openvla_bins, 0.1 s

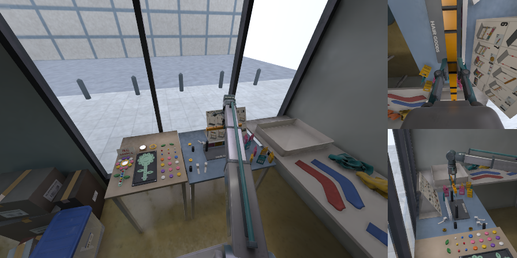R 244 -22 1039, 0 80 60, -20 -58 79, 17. Base. Camera 824, 0 -80 -60

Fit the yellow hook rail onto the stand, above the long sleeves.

128 141 138 128 128 128 0 128 128 128
